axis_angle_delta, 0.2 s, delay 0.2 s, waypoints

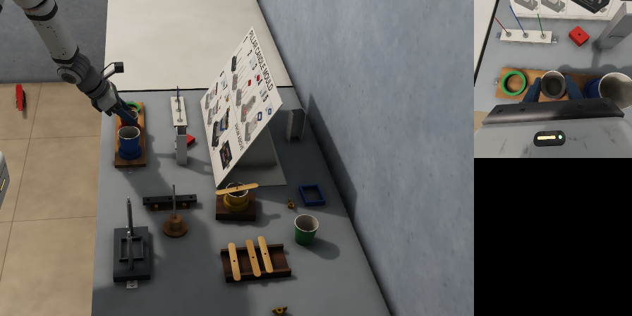R 444 450 865, 60 15 -79, 24 -97 0, 47. Base. Camera 580 -945 1821, 10 78 -62, 99 -8 6

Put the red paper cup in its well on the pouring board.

position: 0.0 0.0 -0.9; rotation: -0.68 -0.59 0.43 0.2; gripper: 4.7
base: 0.0 0.0 0.0
